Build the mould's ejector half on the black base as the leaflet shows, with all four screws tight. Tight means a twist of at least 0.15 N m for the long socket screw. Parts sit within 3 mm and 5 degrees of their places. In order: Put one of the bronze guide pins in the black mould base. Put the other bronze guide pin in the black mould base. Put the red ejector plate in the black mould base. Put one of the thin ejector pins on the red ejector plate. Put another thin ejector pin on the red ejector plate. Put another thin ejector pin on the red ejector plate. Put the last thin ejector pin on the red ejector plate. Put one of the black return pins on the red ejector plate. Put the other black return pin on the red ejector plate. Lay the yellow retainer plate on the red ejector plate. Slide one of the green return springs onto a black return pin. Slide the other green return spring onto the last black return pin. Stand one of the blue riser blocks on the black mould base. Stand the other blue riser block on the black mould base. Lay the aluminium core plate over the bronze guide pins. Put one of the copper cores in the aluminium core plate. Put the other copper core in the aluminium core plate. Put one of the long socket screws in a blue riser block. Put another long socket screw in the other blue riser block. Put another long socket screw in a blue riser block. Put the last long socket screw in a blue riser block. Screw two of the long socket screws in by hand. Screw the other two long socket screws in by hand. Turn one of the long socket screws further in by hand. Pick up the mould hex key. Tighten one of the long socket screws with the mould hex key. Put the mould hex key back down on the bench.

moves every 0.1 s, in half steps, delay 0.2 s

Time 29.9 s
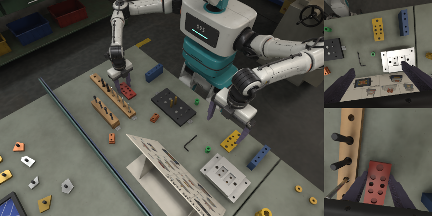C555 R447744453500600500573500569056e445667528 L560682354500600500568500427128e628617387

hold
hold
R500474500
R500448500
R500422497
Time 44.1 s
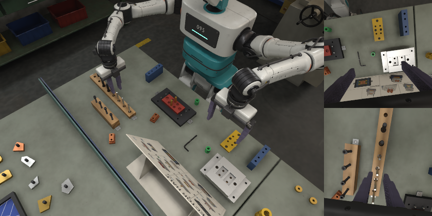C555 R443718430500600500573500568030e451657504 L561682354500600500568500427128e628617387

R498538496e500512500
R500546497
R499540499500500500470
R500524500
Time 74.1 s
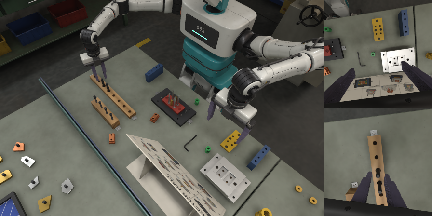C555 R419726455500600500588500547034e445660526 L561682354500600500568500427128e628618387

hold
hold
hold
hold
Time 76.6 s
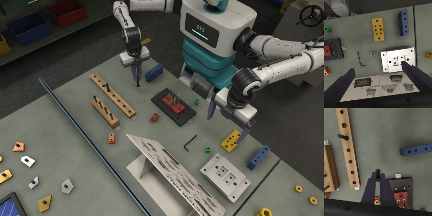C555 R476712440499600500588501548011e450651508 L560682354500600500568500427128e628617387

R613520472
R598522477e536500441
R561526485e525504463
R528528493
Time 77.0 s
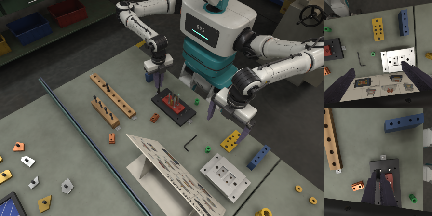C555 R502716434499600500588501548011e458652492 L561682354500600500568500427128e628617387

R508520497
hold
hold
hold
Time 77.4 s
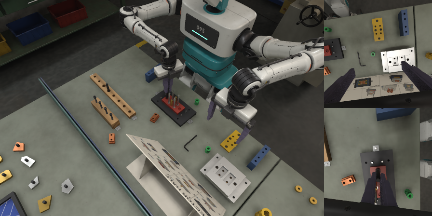C555 R508721432500600500588500548011e460654490 L560682354500600500568500427128e628618387

R499502501
R499506501
R499510501
R499510501
R500508500
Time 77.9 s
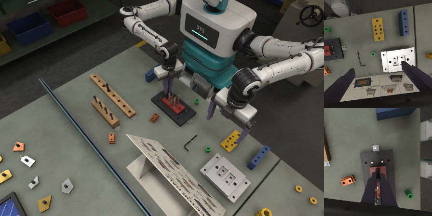C555 R508722432500600500588500548011e460654490 L560682354500600500568500427128e628618387

R500506500
R500506500
R500508500
R500506500
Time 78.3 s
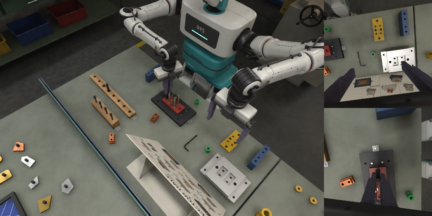C555 R508724432500600500588500548011e460655490 L560682354500600500568500427128e628618387

hold
hold
R500500500500500500511
hold
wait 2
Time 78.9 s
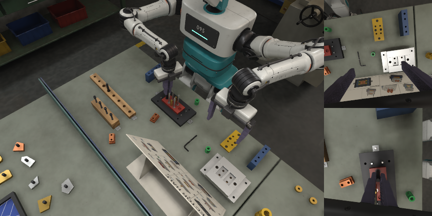C555 R508725432500600500588500548011e460656490 L560682354500600500568500427128e628618387

R500496500
R500474500
R499448501
R493428502
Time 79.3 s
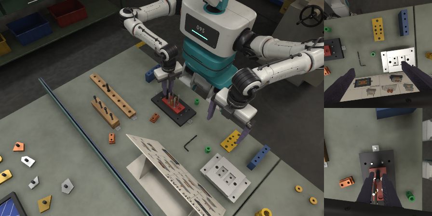C555 R508724433500600500588500548022e460655490 L560682354500600500568500427128e628618387

R482426502500500500512
R444452509
R405484517e466496553
R381506520e461506565
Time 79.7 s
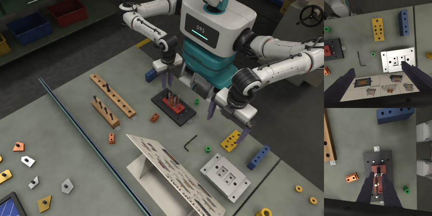C555 R505709433500600499588501548022e458649494 L561682354500600500568500427128e628618387

R375516520e464512567
R377518521
R375518520501502501500
R375518520
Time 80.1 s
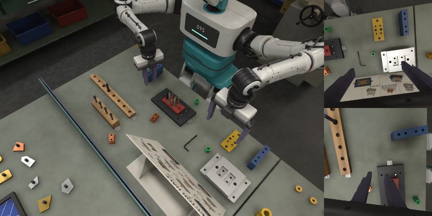C555 R480711437501600500588500548034e450651509 L560682354500600500568500427128e628617387

R375518520
R375518520
R378518520e493504529
R386514519
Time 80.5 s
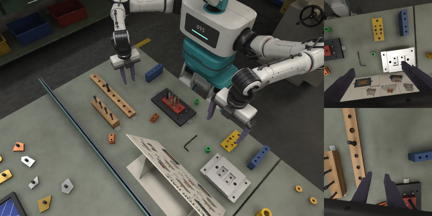C555 R452714442501600501588499547034e447655517 L560682354500600500568500427128e628617387

R403514515
R435522509
R465524503
R487516499
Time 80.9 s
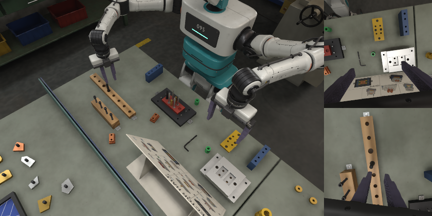C555 R430718447501600501588499547034e447656519 L560682354500600500568500427128e628617387

hold
hold
hold
R499520499499500501500
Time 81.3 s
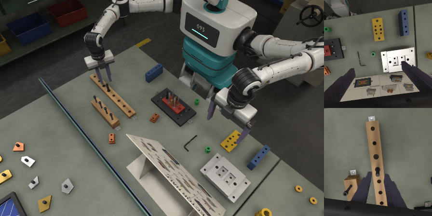C555 R427721447500600500588499547034e447657519 L560682354500600500568500427128e628617387

R499538499
R499544499
R500538500500500500466
R501524499
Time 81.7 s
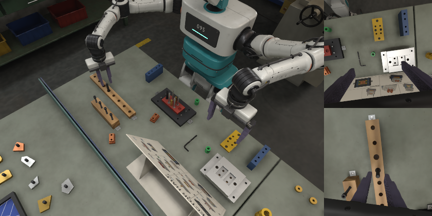C555 R427726447500600500588500547034e446660519 L560682354500600500568500427128e628617387

hold
R500500500
hold
hold
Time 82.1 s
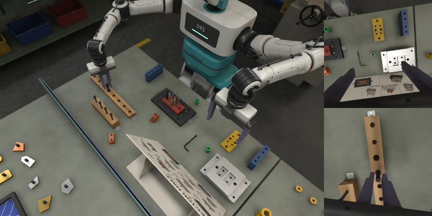C555 R427730447500600500588500547011e446662519 L560682354500600500568500427128e628617387

R500496500
R500478500
R500458500
R501446499e501472499
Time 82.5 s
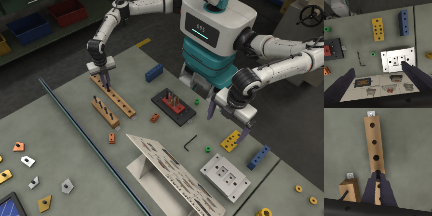C555 R427729447500600500588500547011e446661519 L560682354500600500568500427128e628617387

R506442500e501470499
R521444495e503472497
R542450486
R578464476
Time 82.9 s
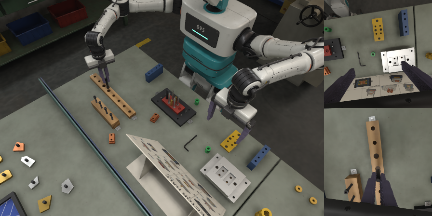C555 R429717446500600500588501547011e447655519 L560682354500600500568500427128e628617387

R609474466
R624478460e512482465
R627478460
R625478462
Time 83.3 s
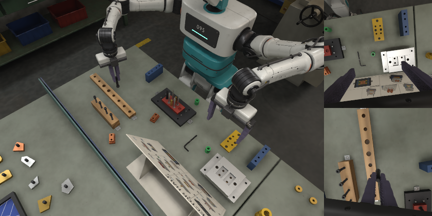C555 R450710439499600500588501547011e448652514 L560682354500600500568500427128e628617387

R625478462
R625478462
R627478460e540480431
R627478460e546476434
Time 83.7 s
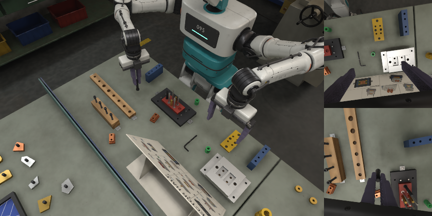C555 R477705430499600500588501547011e454649501 L560682354500600500568500427128e628617387

R625480462e554478430
R625478462e561480431
R622480462
R611490465
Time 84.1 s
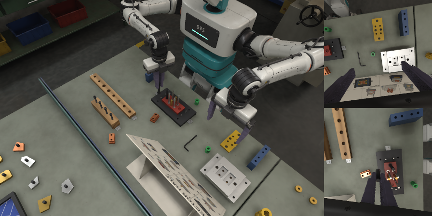C555 R504701422499600500588501547011e466643485 L560682354500600500568500427128e628617387

R593506471
R557536481
R524564492
R504576498e493536496
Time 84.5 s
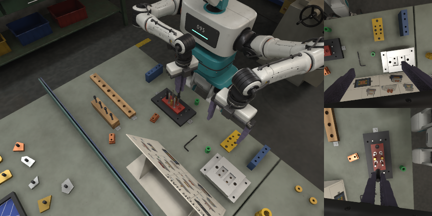C555 R524703415499600500588501547011e478644474 L561682354500600500568500427128e628617387

R500574500e492530500
R500560500
R499544499
R500524500
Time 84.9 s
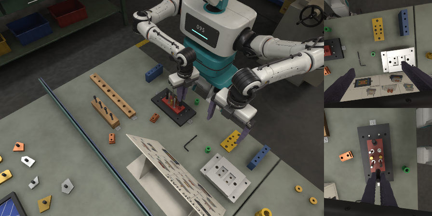C555 R525718415499600500588501547011e477651473 L561682354500600500568500427128e628617387

hold
hold
hold
R499500501
R497504500
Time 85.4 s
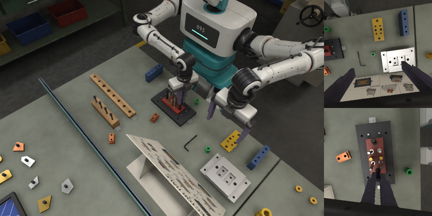C555 R525721415499600500588501547011e477653473 L560682354500600500568500427128e628617387

R497508500
R500508500
R500508500
R500508500
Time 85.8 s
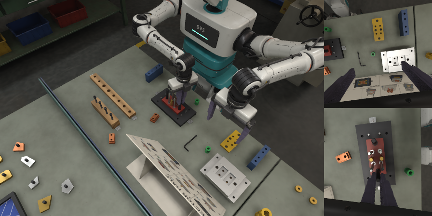C555 R524723415499600500588501547011e477653473 L560682354500600500568500427128e628617387

R500508500
R500508500
R500506500
hold
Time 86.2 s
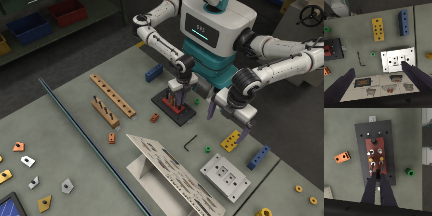C555 R524724415499600500588501547011e477654473 L560682354500600500568500427128e628617387

hold
R499500501500500500511
hold
hold
R500500500
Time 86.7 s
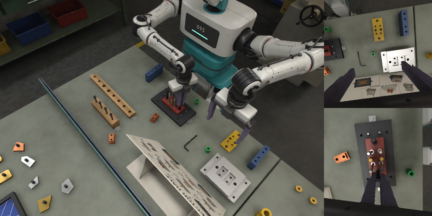C555 R524725415499600500588501547020e477655473 L560682354500600500568500427128e628617387

R500496500
R500476500
R500450500
R499430501
